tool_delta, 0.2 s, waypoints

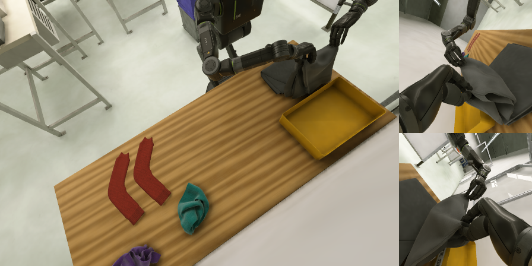R 424 769 702, 51 86 -9, 70 -35 62, 3, tips 15 29 125, 21 46 124, 5 48 126, -13 48 122, -28 48 109. L 575 769 799, -12 86 -50, 86 35 39, 0, tips 14 -35 124, 24 -47 125, 4 -48 126, -13 -47 122, -28 -49 109. Base. Camera 1786, -12 91 40, 99 14 0

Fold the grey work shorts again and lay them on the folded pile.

R528496506501502501497t502528490i498487493m500491495r500500500l500500500 L528502505500501500500t503478492i496510495m501506497r500500500l500500500 B500501500
